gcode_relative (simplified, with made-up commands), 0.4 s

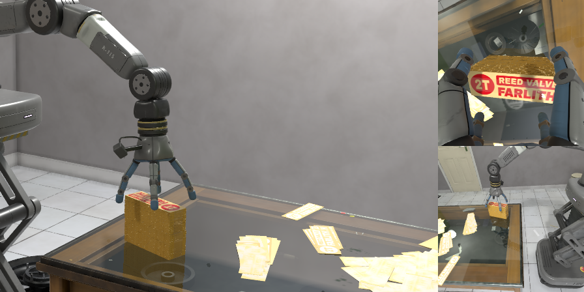R 564 -38 110, 12 -5 -99, -45 89 -10, 126, tips 0 -72 123, 73 0 123, 0 73 123, -73 0 123. Camera 1223 -1218 554, -40 89 -24, 91 42 6

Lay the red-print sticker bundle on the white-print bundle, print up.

G91 G1 X-29.7 Y2.7 Z69.5
M100 (thumb) 0.0 1.3 0.2
M100 (index) -0.9 0.0 -0.1
